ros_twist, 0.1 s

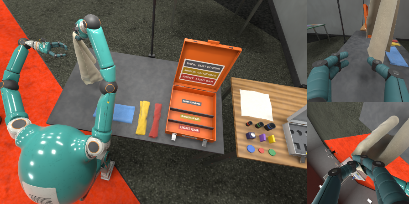R 618 2 499, 35 69 -63, -65 -30 -69, 0, tips 0 -1 144, 12 -4 144, -12 5 147. L 671 208 266, 22 -93 -29, -98 -21 -7, 44, tips 0 31 145, 12 -31 146, -12 -30 146. Base. Camera -51 -524 1124, 46 4 -89, 18 -98 5

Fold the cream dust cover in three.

right_twist: {linear: {x: 0.000, y: 0.000, z: 0.000}, angular: {x: 0.00, y: 0.00, z: 0.00}}
right_gripper: {position: 0.000}
right_thumb: {thumb_x: 0.000, thumb_y: 0.000, thumb_z: 0.000}
right_index: {index_x: 0.000, index_y: 0.000, index_z: 0.000}
right_middle: {middle_x: 0.000, middle_y: 0.000, middle_z: 0.000}
left_twist: {linear: {x: 0.000, y: 0.000, z: 0.000}, angular: {x: 0.00, y: 0.00, z: 0.00}}
left_gripper: {position: 0.045}
left_thumb: {thumb_x: 0.000, thumb_y: 0.000, thumb_z: 0.000}
left_index: {index_x: 0.000, index_y: 0.000, index_z: 0.000}
left_middle: {middle_x: 0.000, middle_y: 0.000, middle_z: 0.000}
cmd_vel: {linear: {x: 0.000, y: 0.000}, angular: {z: 0.00}}
